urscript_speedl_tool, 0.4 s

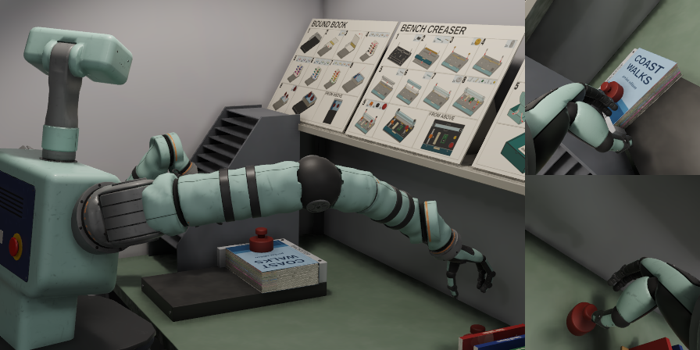R 411 554 1567, 12 98 18, 95 -16 26, 44, tips 12 11 104, 18 67 106, 3 68 105. L -127 509 1911, 0 100 0, -90 0 -43, 44, tips 12 -11 104, 18 -67 105, 3 -68 105. Base. Camera 1507, 0 20 98, 100 0 0

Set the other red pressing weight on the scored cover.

speedl(in_tool([-0.037, 0.021, 0.103, -0.05, 0.05, 0.42]), a=5) # right
rq_move(115) # right
set_thumb([0.000, 0.000, 0.000]) # right
set_index([0.000, 0.000, 0.000]) # right
set_middle([0.000, 0.000, 0.000]) # right
speedl(in_tool([-0.001, -0.001, 0.000, 0.00, 0.00, 0.00]), a=5) # left
rq_move(117) # left
set_thumb([0.000, 0.000, 0.000]) # left
set_index([0.000, 0.000, 0.000]) # left
set_middle([0.000, 0.000, 0.000]) # left
set_base([0.000, 0.000, 0.000])
